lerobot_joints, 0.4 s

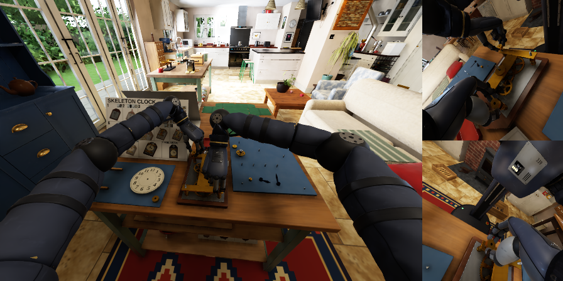R joints 92 12 -92 77 128 -101 -106, 438 -6 96, 0 -1 -100, -100 10 0, 16, tips 15 31 124, 24 62 125, 5 62 125, -10 42 56, -22 42 51. L joints 85 20 -77 47 115 -94 -87, 615 115 88, 1 1 -100, 43 90 1, 21, tips 15 -29 124, 24 -65 126, 6 -65 125, -10 -40 66, -22 -40 59. Torso joints 577. Base. Camera 137 5 511, 80 5 -60, 6 -100 0
{"right_j1.pos": 92.1, "right_j2.pos": 11.9, "right_j3.pos": -92.1, "right_j4.pos": 77.4, "right_j5.pos": 127.8, "right_j6.pos": -100.8, "right_j7.pos": -105.9, "right_grip.pos": 16, "right_thumb_x.pos": 14.9, "right_thumb_y.pos": 31.5, "right_thumb_z.pos": 123.8, "right_index_x.pos": 23.6, "right_index_y.pos": 62.4, "right_index_z.pos": 124.6, "right_middle_x.pos": 5.2, "right_middle_y.pos": 62.2, "right_middle_z.pos": 124.6, "right_ring_x.pos": -9.7, "right_ring_y.pos": 42.1, "right_ring_z.pos": 56.1, "right_little_x.pos": -21.9, "right_little_y.pos": 41.6, "right_little_z.pos": 50.6, "left_j1.pos": 85.0, "left_j2.pos": 20.0, "left_j3.pos": -77.2, "left_j4.pos": 47.2, "left_j5.pos": 115.4, "left_j6.pos": -93.6, "left_j7.pos": -86.7, "left_grip.pos": 22, "left_thumb_x.pos": 15.1, "left_thumb_y.pos": -28.9, "left_thumb_z.pos": 124.1, "left_index_x.pos": 23.9, "left_index_y.pos": -65.0, "left_index_z.pos": 125.8, "left_middle_x.pos": 6.1, "left_middle_y.pos": -65.1, "left_middle_z.pos": 124.9, "left_ring_x.pos": -10.2, "left_ring_y.pos": -40.1, "left_ring_z.pos": 65.8, "left_little_x.pos": -21.8, "left_little_y.pos": -39.5, "left_little_z.pos": 59.1, "t1.pos": 577.5, "forward.pos": 0.0, "left.pos": 0.0, "turn_left.pos": 0.0}

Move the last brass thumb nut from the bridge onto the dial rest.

{"right_j1.pos": 93.6, "right_j2.pos": 12.6, "right_j3.pos": -90.2, "right_j4.pos": 77.1, "right_j5.pos": 129.3, "right_j6.pos": -101.9, "right_j7.pos": -103.2, "right_grip.pos": 1, "right_thumb_x.pos": 13.9, "right_thumb_y.pos": 45.5, "right_thumb_z.pos": 118.8, "right_index_x.pos": 22.2, "right_index_y.pos": 54.6, "right_index_z.pos": 122.0, "right_middle_x.pos": 5.5, "right_middle_y.pos": 56.2, "right_middle_z.pos": 122.2, "right_ring_x.pos": -10.7, "right_ring_y.pos": 43.1, "right_ring_z.pos": 56.0, "right_little_x.pos": -21.3, "right_little_y.pos": 40.8, "right_little_z.pos": 51.3, "left_j1.pos": 83.1, "left_j2.pos": 28.1, "left_j3.pos": -76.3, "left_j4.pos": 61.6, "left_j5.pos": 112.3, "left_j6.pos": -80.1, "left_j7.pos": -64.9, "left_grip.pos": 4, "left_thumb_x.pos": 15.8, "left_thumb_y.pos": -35.8, "left_thumb_z.pos": 122.4, "left_index_x.pos": 23.0, "left_index_y.pos": -58.8, "left_index_z.pos": 123.8, "left_middle_x.pos": 6.6, "left_middle_y.pos": -61.0, "left_middle_z.pos": 124.2, "left_ring_x.pos": -10.3, "left_ring_y.pos": -40.1, "left_ring_z.pos": 65.4, "left_little_x.pos": -21.7, "left_little_y.pos": -39.7, "left_little_z.pos": 59.0, "t1.pos": 577.5, "forward.pos": 0.0, "left.pos": 0.0, "turn_left.pos": 0.0}
